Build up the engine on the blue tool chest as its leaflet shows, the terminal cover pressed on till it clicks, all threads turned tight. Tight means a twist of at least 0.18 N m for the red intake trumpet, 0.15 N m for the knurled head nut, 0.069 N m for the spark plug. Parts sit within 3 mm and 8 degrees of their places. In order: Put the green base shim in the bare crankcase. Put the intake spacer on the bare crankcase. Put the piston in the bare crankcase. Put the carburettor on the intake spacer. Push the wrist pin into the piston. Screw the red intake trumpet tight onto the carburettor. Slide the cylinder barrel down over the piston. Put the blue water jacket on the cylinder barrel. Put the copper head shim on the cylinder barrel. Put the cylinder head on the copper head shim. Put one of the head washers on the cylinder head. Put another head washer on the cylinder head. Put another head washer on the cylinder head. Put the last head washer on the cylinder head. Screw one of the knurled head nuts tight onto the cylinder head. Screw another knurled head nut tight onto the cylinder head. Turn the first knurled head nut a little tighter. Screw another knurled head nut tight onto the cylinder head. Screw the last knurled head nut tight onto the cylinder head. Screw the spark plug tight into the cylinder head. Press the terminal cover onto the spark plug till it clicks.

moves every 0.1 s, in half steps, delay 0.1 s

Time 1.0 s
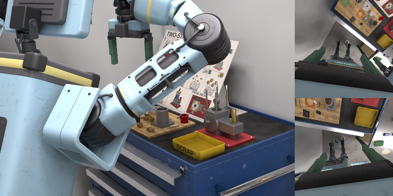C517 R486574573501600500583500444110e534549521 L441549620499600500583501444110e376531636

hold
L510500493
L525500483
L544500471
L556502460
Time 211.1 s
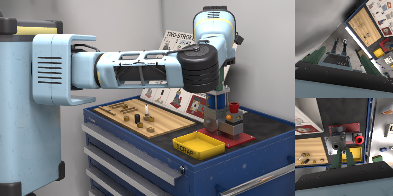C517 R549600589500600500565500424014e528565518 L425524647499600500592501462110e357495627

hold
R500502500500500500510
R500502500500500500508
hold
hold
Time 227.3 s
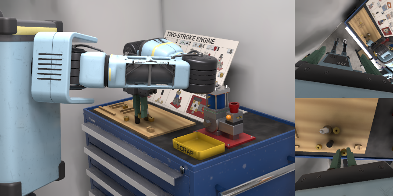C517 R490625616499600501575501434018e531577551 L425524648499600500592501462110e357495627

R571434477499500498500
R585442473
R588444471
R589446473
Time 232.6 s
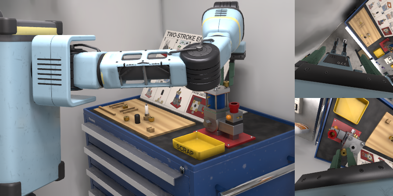C517 R557598594500600500409500541018e530566526 L425524647499600500592501462110e357495627

R501504502498612501500
R501504502498612501500
R501504502500612500500e501496502
R503504501500614500500
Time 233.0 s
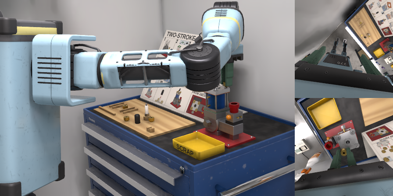C517 R557598594500600500469500595018e530567526 L425524647499600500592501462110e357495627

R503504501500612500500
R503504501498612501500
R503504501498612501500
R503504501500612500500
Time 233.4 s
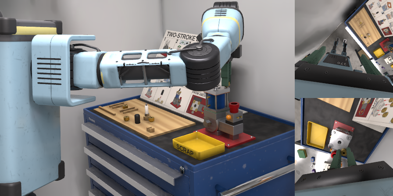C517 R557598594500600500550500587018e530566526 L425524648499600500592501462110e357495627

R503504501500612500500
R502504499498604501500
R502504499498566501500
R502504499500526500500
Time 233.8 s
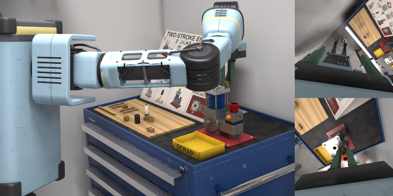C517 R557598595500600500597500524018e530567527 L425524648499600500592501462110e357495626

hold
hold
R500500500
hold
hold
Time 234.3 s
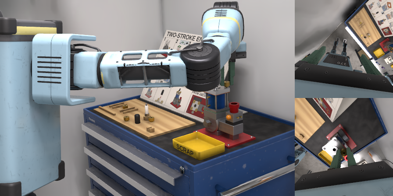C517 R557598595500600500599500512018e530567526 L425524648499600500592501462110e357495627

hold
R502500499500500500510
R502500499500500500508
hold
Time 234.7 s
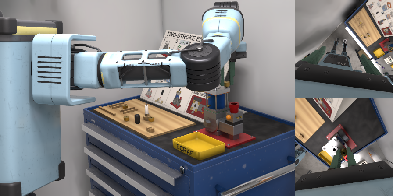C517 R557598595500600501599500512024e530567526 L425524648499600500592501462110e357495626

hold
R500500500500496500500
R498502501500462500500
R500504500500418500500
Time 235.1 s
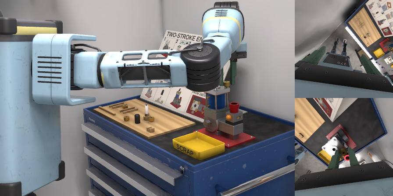C517 R558598594500600501599500517026e530567526 L425524648499600500592501462110e357495626

R500504500500396500500
R500502500500390500500
R500500500500388500500
R500500500500388500500
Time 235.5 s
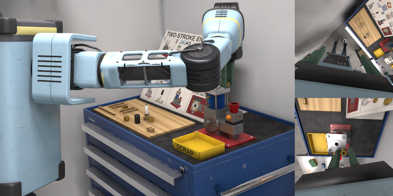C517 R557598594500600500559500581026e530567526 L425524648499600500592501462110e357495626

R500500500500388500500
R500500500500390500500
R500500500500390500500
R500500500502390499500
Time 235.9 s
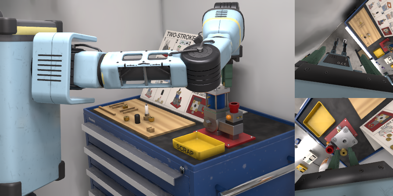C517 R557598594499600500479500598026e530567527 L425524648499600500592501462110e357495626

R500500500502388499500
R500500500500390500500
R500500500500390500500
R500500500500390500500
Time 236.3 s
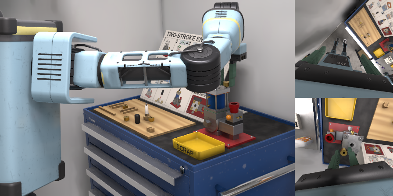C517 R557598594500600500414500550026e530567527 L425524647499600500592501462110e357495626

R500500500500390500500
R500500500500388500500
R500500500500388500500e500494500
R500500500500390500500
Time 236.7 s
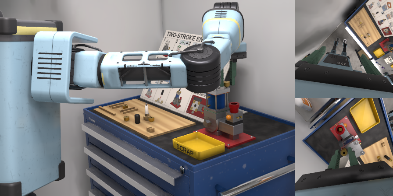C517 R557598594500600500405500470026e530568527 L425524648499600500592501462110e357495626

R500500500501390502500
R500504500500390500500
R500500500500388500500
R500498500500388500500
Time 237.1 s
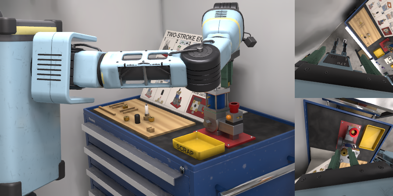C517 R557599595500600500458500409026e530567527 L426524648499600500592501462110e357495626

R500500500500388500500
R500500500500390500500
R500500500500390500500
R500500500500392500500
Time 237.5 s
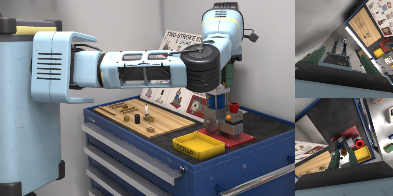C517 R557598594500600500540500408026e530567527 L425524648499600500592501462110e357495626

R500500500500426500500
R500500500500470500500
hold
hold
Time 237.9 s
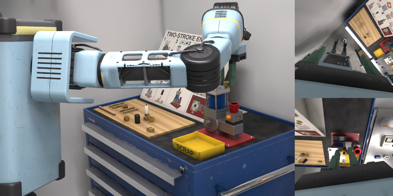C517 R557598595500600500575500434026e530567527 L425524648499600500592501462110e357495626

R500500500500500500483
hold
hold
hold
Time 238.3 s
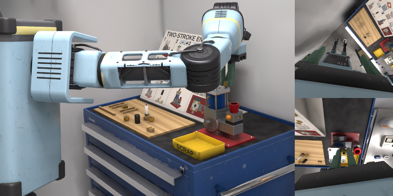C517 R558598594500600500575500434018e530567527 L426524648499600500592501462110e357495626

R500500500500504500500
R500500500500538500500
R500500500500582500500
R500500500500606500500
R500500500500610500500
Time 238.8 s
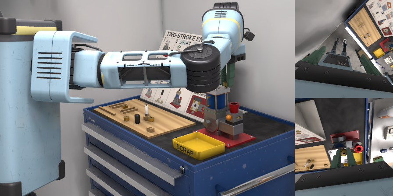C517 R558598594500600500552500415018e530568527 L425524648499600500592501462110e357495626

R500500500500610500500e500494496
R500500500500610500500
R500500500500612500500
R501500502500612500500
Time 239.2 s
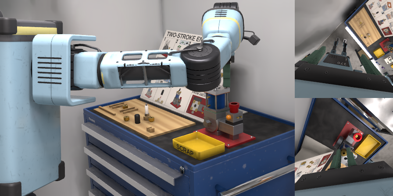C517 R558598594500600500472500404018e530567527 L425524648499600500592501462110e357496627

R501500502500610500500
R501500502500610500500
R501500502500612500500
R501500502500612500500
